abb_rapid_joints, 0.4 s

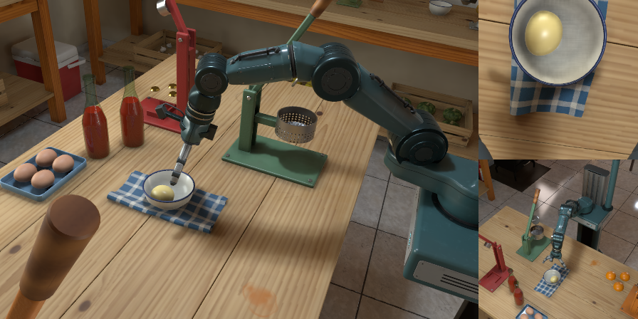R joints 11 -32 48 57 -3 61 99, 655 131 123, 25 4 -97, 21 -98 2, 106, tips 0 -79 112, 10 78 114, -10 78 113. Torso joints 681. Camera 268 850 712, 28 -77 -58, -92 -39 8
MoveAbsJ [11.4,-31.9,48.0,57.1,-3.4,60.5,99.3], vmax, fine, tool0;
g_MoveTo 105.9;
Set_thumb [0.0,-78.7,112.1];
Set_index [9.7,77.7,113.9];
Set_middle [-9.7,77.8,113.4];
Set_torso [680.7];

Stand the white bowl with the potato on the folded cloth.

MoveAbsJ [16.9,-39.9,34.6,71.2,-4.0,60.3,102.1], vmax, fine, tool0;
Set_thumb [0.0,-78.6,112.2];
Set_index [9.7,78.0,113.7];
Set_middle [-9.7,78.4,113.2];
